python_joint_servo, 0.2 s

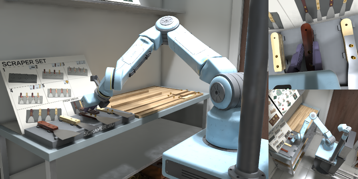R joints 26 59 65 123 74 -73 134, 592 140 63, 71 0 -71, 0 -100 0, 23. Torso joints 523. Base. Camera -248 843 363, 64 -74 -20, -76 -65 0
arm.servo_j([0.455, 1.028, 1.133, 2.154, 1.294, -1.271, 2.345])
arm.gripper.move(0.023)
torso.move(0.523)
base.move(0.000, 0.000, 0.000)

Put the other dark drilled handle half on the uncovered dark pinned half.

arm.servo_j([0.453, 1.033, 1.128, 2.155, 1.287, -1.274, 2.351])
arm.gripper.move(0.000)
